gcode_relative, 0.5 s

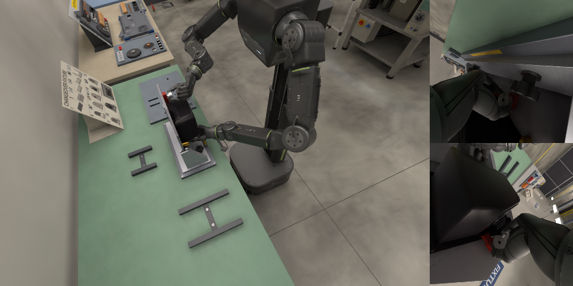R 503 38 1176, 100 0 0, 0 96 -29, 13, tips 13 21 104, 13 57 105, 6 36 59, -8 33 53, -18 33 48. L 502 110 960, 100 0 7, -4 86 51, 13, tips 13 -21 104, 12 -57 105, 6 -37 57, -8 -34 52, -17 -33 47. Base. Camera 522 691 1701, -13 -56 -82, -92 38 -11

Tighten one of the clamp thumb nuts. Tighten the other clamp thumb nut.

T1 G91 G1 X0.0 Y0.0 Z1.6 A44.8 B-0.1 C-0.1 S0.0
T1 M100 (thumb) 0.2 1.7 -1.3
T1 M100 (index) 0.4 -1.4 -1.2
T1 M100 (middle) 0.1 0.1 -3.5
T1 M100 (ring) 0.1 -0.1 -2.6
T1 M100 (little) 0.1 1.2 -3.5
T2 G91 G1 X-0.1 Y-0.4 Z-0.2 A44.3 B-1.4 C3.2 S0.4
T2 M100 (thumb) -1.0 -0.1 -0.1
T2 M100 (middle) 0.1 -0.6 -3.5
T2 M100 (ring) 0.6 0.2 -2.6
T2 M100 (little) -0.3 -0.1 -2.1
